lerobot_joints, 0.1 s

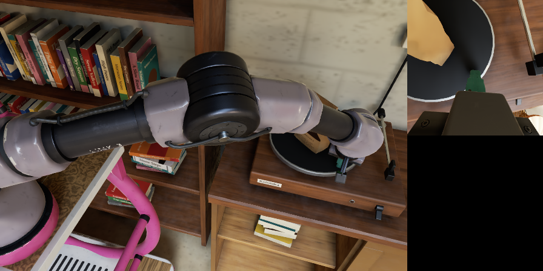R joints -17 69 24 61 -11 39 -61, 905 365 15, 12 44 -89, 97 -26 0, 0. Camera 706 -306 708, -21 68 -70, 96 29 -1
{"j1.pos": -17.2, "j2.pos": 68.9, "j3.pos": 23.6, "j4.pos": 61.4, "j5.pos": -11.5, "j6.pos": 39.0, "j7.pos": -61.3, "grip.pos": 0}

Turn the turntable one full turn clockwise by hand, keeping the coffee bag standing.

{"j1.pos": -16.6, "j2.pos": 63.1, "j3.pos": 22.0, "j4.pos": 75.8, "j5.pos": -7.1, "j6.pos": 26.7, "j7.pos": -51.8, "grip.pos": 0}
